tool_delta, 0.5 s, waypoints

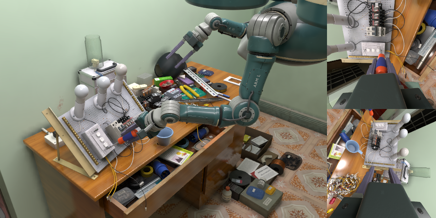R 41 477 1197, -71 69 -15, -69 -63 35, 42. L -125 632 868, -65 67 36, 64 74 -22, 25. Camera 909, 0 51 86, 100 0 0

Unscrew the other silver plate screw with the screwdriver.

R500500500 L500502500502498638475
